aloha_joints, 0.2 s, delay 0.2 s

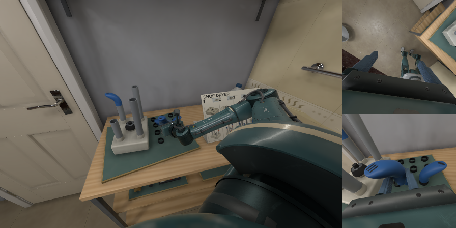R joints 77 75 -114 124 -17 -61 -68, 498 -356 131, 92 -19 -34, -20 -98 -1, 34. L joints -23 143 40 74 136 -106 20, 435 323 496, 0 0 -100, 0 -100 0, 110. Torso joints 467. Base. Head -41 36. Camera 95 -58 549, 61 -53 -58, -66 -75 0
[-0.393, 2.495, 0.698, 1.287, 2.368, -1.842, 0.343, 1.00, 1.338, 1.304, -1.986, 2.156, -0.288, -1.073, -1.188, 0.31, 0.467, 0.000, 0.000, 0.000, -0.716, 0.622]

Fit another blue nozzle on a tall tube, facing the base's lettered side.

[-0.394, 2.494, 0.697, 1.287, 2.368, -1.841, 0.342, 1.00, 1.547, 1.206, -1.860, 2.244, 0.132, -1.477, -1.343, 0.25, 0.467, 0.000, 0.000, 0.000, -0.715, 0.622]
